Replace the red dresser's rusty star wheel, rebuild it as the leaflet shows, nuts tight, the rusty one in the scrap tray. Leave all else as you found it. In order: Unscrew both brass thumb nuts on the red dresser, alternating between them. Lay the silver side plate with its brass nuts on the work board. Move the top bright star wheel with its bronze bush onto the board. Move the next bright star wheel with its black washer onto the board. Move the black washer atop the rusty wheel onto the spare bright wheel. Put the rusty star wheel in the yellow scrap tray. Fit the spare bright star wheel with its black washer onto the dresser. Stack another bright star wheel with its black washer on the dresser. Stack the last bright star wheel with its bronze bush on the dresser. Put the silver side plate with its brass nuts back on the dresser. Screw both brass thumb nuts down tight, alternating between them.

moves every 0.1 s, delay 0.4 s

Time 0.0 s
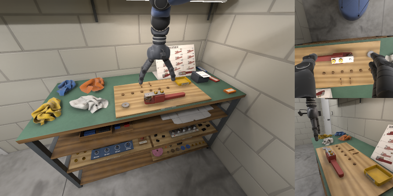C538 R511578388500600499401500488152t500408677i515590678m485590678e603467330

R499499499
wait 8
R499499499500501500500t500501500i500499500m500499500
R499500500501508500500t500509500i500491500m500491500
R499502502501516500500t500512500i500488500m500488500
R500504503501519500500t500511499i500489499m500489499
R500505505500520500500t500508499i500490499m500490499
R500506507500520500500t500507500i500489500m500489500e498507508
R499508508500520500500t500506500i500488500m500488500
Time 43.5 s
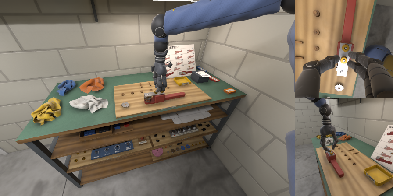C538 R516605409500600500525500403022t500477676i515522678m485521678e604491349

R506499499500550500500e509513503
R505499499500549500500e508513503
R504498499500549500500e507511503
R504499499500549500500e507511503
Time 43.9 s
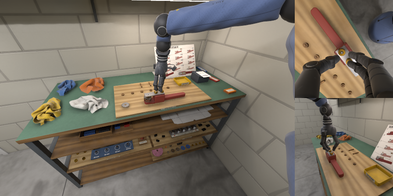C538 R519605410500600500451500413022t500477676i515522678m485521678e609496351

R503499499500548500500e506511503
R502499499500546500500e501498498
R501499498500545500500e499494497
R500497498500546500500
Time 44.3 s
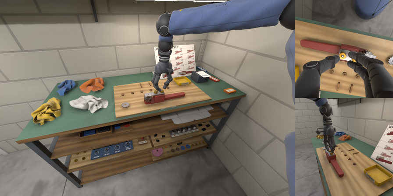C538 R521605410500600500405500468022t500477676i515522678m485521678e612500351

R500499498500548501500e504509503
R499501499500547501500
R498502498500546500500e498498500
R498504498500545500500e497496499
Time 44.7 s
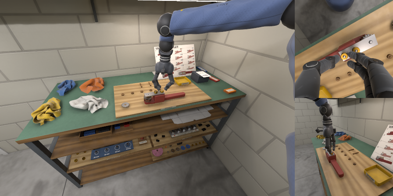C538 R523605409500600500407500536022t500477676i515522678m485521678e613500351

R497504498501545500500e501504502
R498506499500547501500e503513505
R499505499500537501500t500505500i500496500m500495500e502510504
R499502499500518500500e500501501
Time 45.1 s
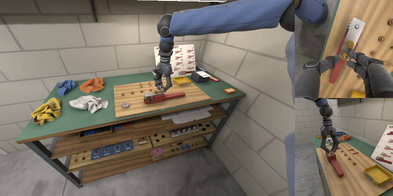C538 R522606409500600500458500591022t500477676i515522678m485521678e613501351

Ri500496500m500494500
Rt500499500i500496500m500494500
R499498499500500500500t500499500i500496500m500499499
Ri500495500
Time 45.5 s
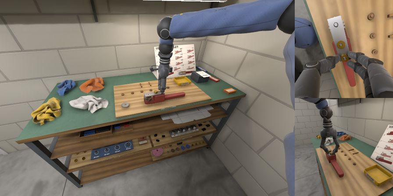C538 R522609409500600500507500600016t500480676i515519678m485518678e613503352

Rt500503499i500499499m500495498
R499499498t500506498i500497498m500493498
hold
Rt500504499
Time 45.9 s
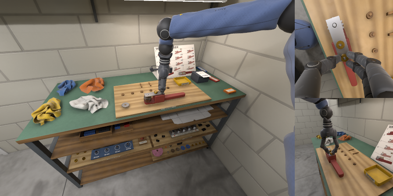C538 R522609409500600500508500600015t500480677i515516678m485517679e613503352

hold
Ri500498500
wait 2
R500499499500481500500e493481493
R500499499500461500500e491475490
R500498499501452499500
R501500499500452500500t500504499e497492496
R501500500500451500500
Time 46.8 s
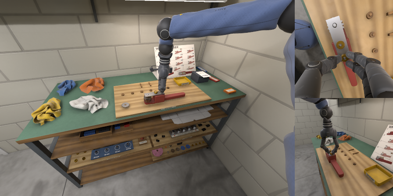C538 R522609409500600500505500600011t500482676i515515678m485516678e613503352

R500499500500454500500m500496499e496491497
R500499500500455499500e498498500
R500500500500455499500
R500500500500453499500
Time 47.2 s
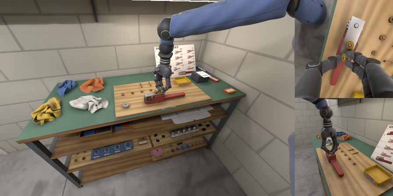C538 R523608410500600500433500574009t500483676i515515678m485514678e610493348

R499500500500451500500e494491497
R499500499500451500500
R499500499501451499500e493490496
R499500500501450499500
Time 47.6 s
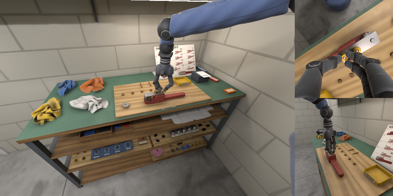C538 R523608410500600500401500516008t500484676i515515678m485513677e608490347

R499500500500451499500e491489497
R499500500500451500500
R499500500500449499500e490488496
R499500499500449499500i500497499m500497499
